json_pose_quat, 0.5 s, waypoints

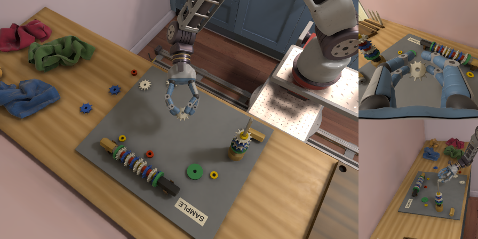R 748 -300 159, 75 51 -42, 57 -82 1, 12, tips 18 -14 145, 18 14 144, -18 26 147, -18 -28 147. Base. Camera 1074 -55 853, -37 -30 -88, -57 82 -4
{"arm": {"position": [0.748, -0.300, 0.159], "rotation": [0.156, -0.804, -0.253, -0.516], "gripper": 0.012, "thumb": [0.018, -0.014, 0.145], "index": [0.018, 0.014, 0.144], "middle": [-0.018, 0.026, 0.147], "ring": [-0.018, -0.028, 0.147]}, "base": [0.000, 0.000, 0.000]}

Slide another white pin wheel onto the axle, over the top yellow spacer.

{"arm": {"position": [0.732, -0.167, 0.299], "rotation": [0.192, -0.785, -0.305, -0.504], "middle": [-0.018, 0.016, 0.144], "ring": [-0.018, -0.019, 0.145]}}
